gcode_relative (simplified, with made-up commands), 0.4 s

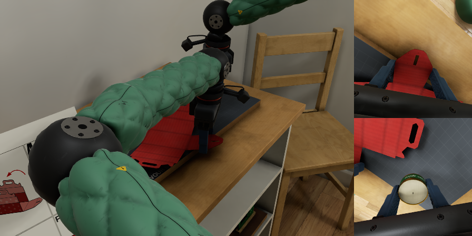R 773 -530 894, 0 0 -100, 77 -64 0, 51. L 698 -371 830, -1 0 -100, -35 94 0, 69. Camera 279 367 1410, 49 -70 -52, -82 -58 1

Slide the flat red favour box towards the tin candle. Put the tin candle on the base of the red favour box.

T1 G91 G1 X0.3 Y-2.0 Z8.6 A0.0 B-0.4 C-12.7 S44.6
T2 G91 G1 X-0.1 Y-1.9 Z19.0 A-0.1 B0.0 C0.2 S94.4
